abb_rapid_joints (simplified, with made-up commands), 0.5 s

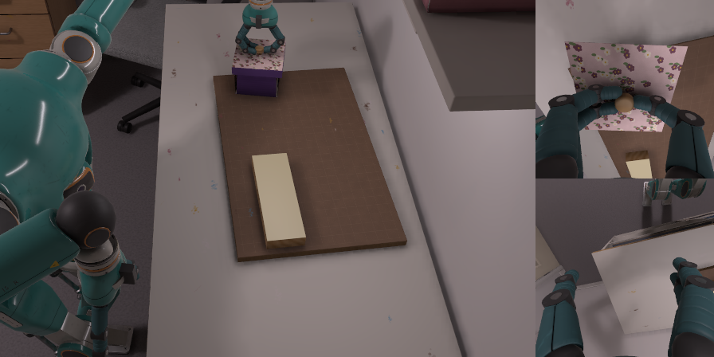R joints 61 122 -5 120 130 -100 -50, 336 -351 265, 0 0 -100, 0 100 0, 126, tips 0 -75 146, 12 74 147, -12 74 147. L joints 88 106 -61 88 -75 88 7, 467 531 120, 1 0 -100, 100 -1 1, 13, tips 0 17 129, 12 -11 131, -12 -14 130. Torso joints 380. Base. Camera 584 -793 1106, -4 66 -75, 99 10 4
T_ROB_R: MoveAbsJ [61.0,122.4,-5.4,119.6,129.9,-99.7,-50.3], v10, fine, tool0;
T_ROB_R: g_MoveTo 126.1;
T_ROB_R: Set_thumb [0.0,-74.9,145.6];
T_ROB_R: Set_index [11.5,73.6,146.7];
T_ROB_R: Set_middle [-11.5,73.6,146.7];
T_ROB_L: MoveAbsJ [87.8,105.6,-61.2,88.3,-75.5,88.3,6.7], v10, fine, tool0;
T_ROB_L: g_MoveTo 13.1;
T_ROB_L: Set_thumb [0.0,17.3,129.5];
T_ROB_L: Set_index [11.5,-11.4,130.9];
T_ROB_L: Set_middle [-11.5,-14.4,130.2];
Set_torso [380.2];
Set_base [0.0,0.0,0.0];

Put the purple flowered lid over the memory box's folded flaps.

T_ROB_L: MoveAbsJ [86.8,106.0,-61.8,89.4,-75.3,86.5,7.1], v20, fine, tool0;
T_ROB_L: g_MoveTo 0.3;
T_ROB_L: Set_thumb [0.0,10.3,125.2];
T_ROB_L: Set_index [11.5,-7.4,129.3];
T_ROB_L: Set_middle [-11.5,-5.7,125.6];
Set_base [-0.1,0.1,0.0];
